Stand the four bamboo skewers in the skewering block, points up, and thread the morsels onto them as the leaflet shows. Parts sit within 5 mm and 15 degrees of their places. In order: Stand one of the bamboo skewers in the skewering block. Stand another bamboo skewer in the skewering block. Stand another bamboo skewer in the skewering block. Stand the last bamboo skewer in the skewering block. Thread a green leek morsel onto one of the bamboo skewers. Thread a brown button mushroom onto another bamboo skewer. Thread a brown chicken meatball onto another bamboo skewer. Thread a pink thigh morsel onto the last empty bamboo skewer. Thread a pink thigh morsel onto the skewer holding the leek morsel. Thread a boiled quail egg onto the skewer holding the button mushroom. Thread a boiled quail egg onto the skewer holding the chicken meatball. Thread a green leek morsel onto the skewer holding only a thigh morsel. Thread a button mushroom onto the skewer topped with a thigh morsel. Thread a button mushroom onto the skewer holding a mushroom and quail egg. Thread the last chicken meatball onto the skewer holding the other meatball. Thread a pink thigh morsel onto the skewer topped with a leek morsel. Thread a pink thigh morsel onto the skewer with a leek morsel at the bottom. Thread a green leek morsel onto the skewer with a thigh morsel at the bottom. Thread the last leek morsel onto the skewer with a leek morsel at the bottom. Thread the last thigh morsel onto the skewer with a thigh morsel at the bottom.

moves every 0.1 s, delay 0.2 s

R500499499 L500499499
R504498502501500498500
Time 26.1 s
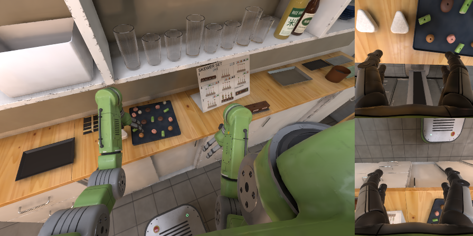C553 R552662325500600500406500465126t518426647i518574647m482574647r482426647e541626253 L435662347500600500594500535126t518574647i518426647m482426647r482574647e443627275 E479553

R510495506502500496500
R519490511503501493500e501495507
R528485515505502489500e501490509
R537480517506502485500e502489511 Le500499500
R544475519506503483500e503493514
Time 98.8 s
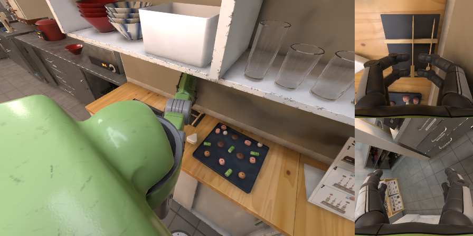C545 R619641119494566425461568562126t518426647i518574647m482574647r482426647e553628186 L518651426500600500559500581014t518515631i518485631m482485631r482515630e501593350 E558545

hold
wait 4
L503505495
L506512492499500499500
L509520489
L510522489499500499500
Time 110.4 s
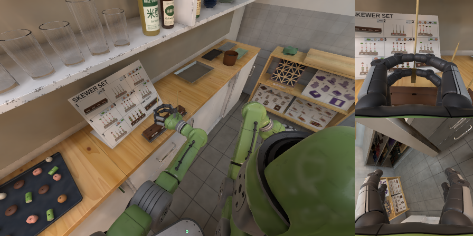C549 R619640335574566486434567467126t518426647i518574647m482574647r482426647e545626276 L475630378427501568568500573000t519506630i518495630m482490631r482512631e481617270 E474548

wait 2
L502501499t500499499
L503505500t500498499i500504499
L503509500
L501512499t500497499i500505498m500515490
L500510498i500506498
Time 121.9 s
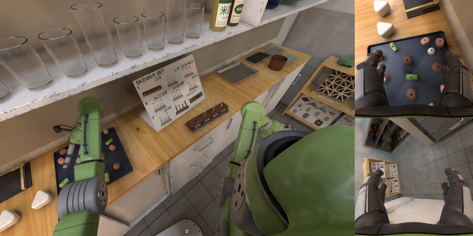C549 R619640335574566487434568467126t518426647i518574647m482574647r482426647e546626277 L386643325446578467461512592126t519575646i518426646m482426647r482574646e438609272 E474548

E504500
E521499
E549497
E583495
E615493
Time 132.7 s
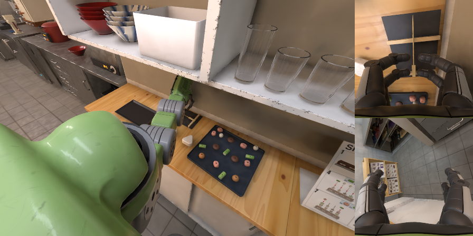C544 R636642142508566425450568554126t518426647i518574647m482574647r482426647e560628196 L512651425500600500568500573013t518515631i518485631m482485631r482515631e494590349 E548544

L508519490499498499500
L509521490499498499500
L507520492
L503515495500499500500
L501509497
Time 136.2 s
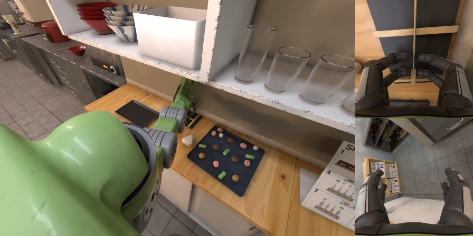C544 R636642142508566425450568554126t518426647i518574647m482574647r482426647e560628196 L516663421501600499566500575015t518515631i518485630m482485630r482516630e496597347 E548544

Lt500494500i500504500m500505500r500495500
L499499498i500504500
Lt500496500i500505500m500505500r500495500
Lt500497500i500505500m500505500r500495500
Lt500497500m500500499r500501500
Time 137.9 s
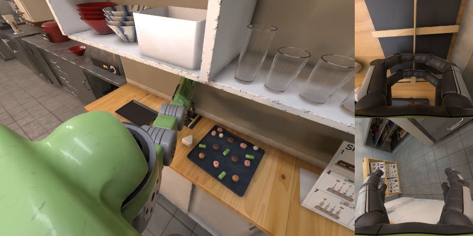C544 R636642142508566425450568554126t518426647i518574647m482574647r482426647e560628196 L516664421504600497566500575000t518507630i518493630m482494629r482505628e495595348 E548544

L500495498
L500497498
hold
hold
L499499498
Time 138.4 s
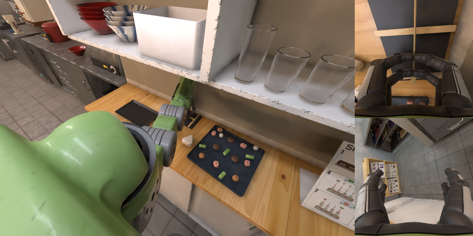C544 R636642142508566425450568554126t518426647i518574647m482574647r482426647e560628196 L516662421504600497566500575000t518507630i518493630m482494629r482505628e495595348 E548544

hold
L499498498
L499491499
L498483500t500494496i500510494m500508496r500493496
L495478503t500498499i500504498m500503499r500497499
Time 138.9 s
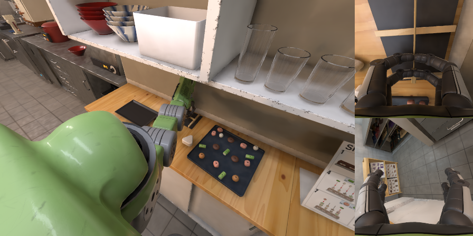C544 R636642142508566425450568554126t518426647i518574647m482574647r482426647e560628196 L516662421504600497566500575000t518507630i518493630m482494629r482505628e495595348 E548544

L491477505501500502500t500501500i500499500m500499500r500501500
L490482507502500502500t500502500
L490489506502500502500t500503500i500497500m500498500r500502500
L492493505t500505500i500495500m500496500r500504500
L495496503501500501500t500506500i500493500m500494501r500507501
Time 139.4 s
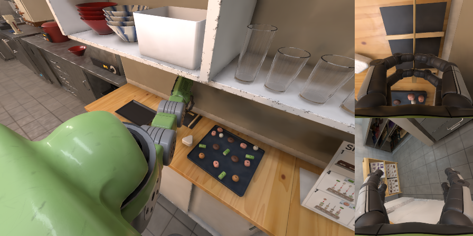C544 R636642142508566425450568554126t518426647i518574647m482574647r482426647e560628196 L513652423502600498566500575000t518508630i518493630m482493629r482507629e494591349 E548544

L497498500m500494501
Lr500505501
hold
hold
hold
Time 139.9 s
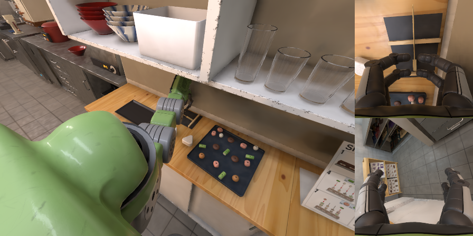C544 R636642142508566425450568554126t518426647i518574647m482574647r482426647e560628196 L511651425501600500566500575012t518514630i518486630m482486630r482514630e493589350 E548544

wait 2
L503506496500498500500
L506513494500497500500
L508520492500496500500
L509522493500496500500
L507521494
L503515496
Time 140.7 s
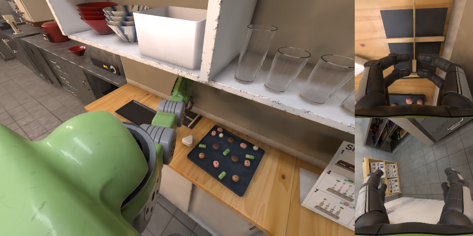C544 R636642142508566425450568554126t518426647i518574647m482574647r482426647e560628196 L513656424500600499563500578013t518515630i518485630m482486630r482515630e494592349 E548544

L500509497
L500505498
hold
hold
L499499499
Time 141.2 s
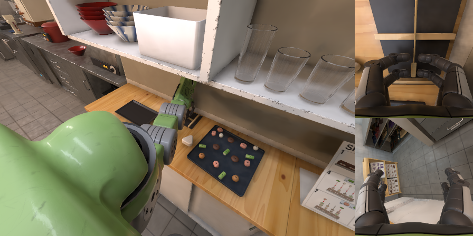C544 R636642142508566425450568554126t518426647i518574647m482574647r482426647e560628196 L515663422500600499561500579013t518515630i518485630m482486630r482515630e495594348 E548544

Lt500494500i500505500m500505500r500496500
hold
Lr500496500
Lt500497500i500505500m500505500r500496500
Lt500497500i500505500m500505500r500496500
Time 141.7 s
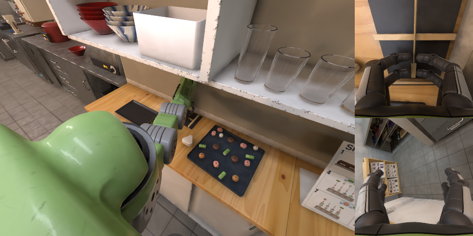C544 R636642142508566425450568554126t518426647i518574647m482574647r482426647e560628196 L515664422500600499561500579006t518510630i518488630m482489630r482513630e495594348 E548544

Lt500497500i500505500m500505500r500496500
Lt500496500i500504500r500496500
Lt500501500i500501500m500501500r500499500
Lt500498499i500504498m500504498r500497499
Lt500495496i500509494m500509494r500492495
Lt500491494i500514491m500513491r500487492
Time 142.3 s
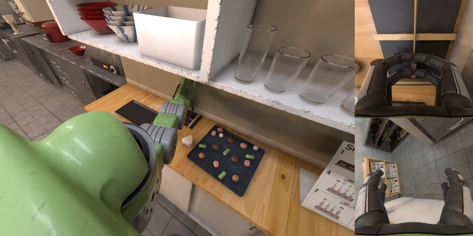C544 R636642142508566425450568554126t518426647i518574647m482574647r482426647e560628196 L515664422500600499561500579000t518507631i518493631m482494631r482508631e495594348 E548544

Lt500491494i500514491m500513491r500487492
Lm500513492
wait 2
L500496498t500493496i500511494m500511494r500489494
L500494498t500498499i500504498m500504498r500496498
L499494498t500500499i500502498m500502498r500498498
L499495498i500502498m500502498r500498498
Li500502498
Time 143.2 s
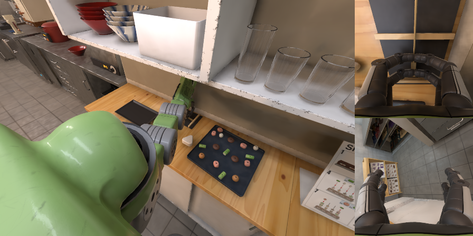C544 R636642142508566425450568554126t518426647i518574647m482574647r482426647e560628196 L515663422501600499561500579000t518506630i518495631m482496630r482507630e495594348 E548544

Lm500502499r500498499
hold
hold
L499491499
L498483499i500502499r500498499
L494477502t500502499i500499499m500499499r500501499
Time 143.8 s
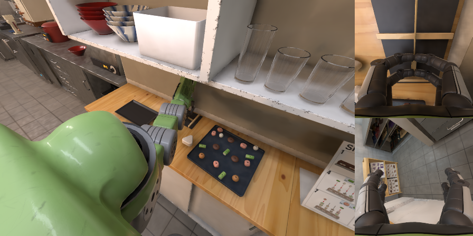C544 R636642142508566425450568554126t518426647i518574647m482574647r482426647e560628196 L515662422500600499561500579000t518507630i518494630m482495630r482508630e495594348 E548544

L490477504t500506500i500493500m500493500r500506500
L489482506501499501500t500509501i500490501m500489501r500508501
L490489506t500507501i500491501r500507501
L492494504
L494495503t500501500m500498500
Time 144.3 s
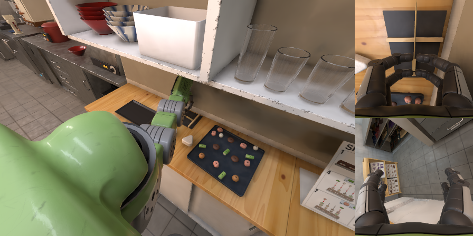C544 R636642142508566425450568554126t518426647i518574647m482574647r482426647e560628196 L512652425500600500561500579007t518513630i518489630m482490630r482512630e494590349 E548544

hold
Lt500499500
Li500501500m500501500r500499500
hold
hold
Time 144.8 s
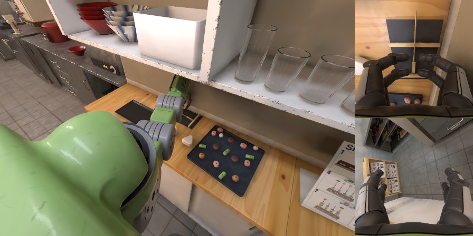C544 R636642142508566425450568554126t518426647i518574647m482574647r482426647e560628196 L510651427500600500560500580016t518516630i518484631m482484631r482516631e493587351 E548544

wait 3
L502505497500501500500
L504513495
L507520492499501499500
L507523492499501498500
L505520494500501499500
L502515496
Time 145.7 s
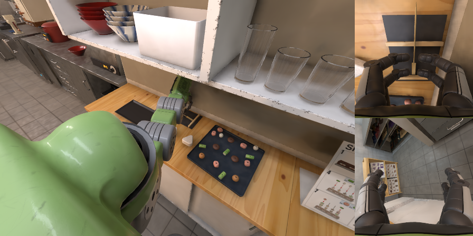C544 R636642142508566425450568554126t518426647i518574647m482574647r482426647e560628196 L511656425500600499561500579014t518515630i518485631m482485631r482515631e494589350 E548544

L501509498
L500505498
L500501499
hold
hold
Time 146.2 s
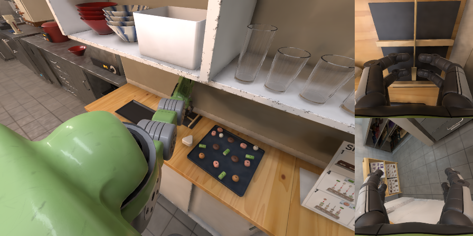C544 R636642142508566425450568554126t518426647i518574647m482574647r482426647e560628196 L513664424501600499562500578014t518515630i518485631m482485631r482515631e494590350 E548544

Lt500498500i500503500m500503500r500497500
Lt500495500i500505500m500505500r500495500
Li500505500m500505500r500495500
Lt500496500i500505500m500505500r500495500
Lt500497500i500505500m500505500r500495500
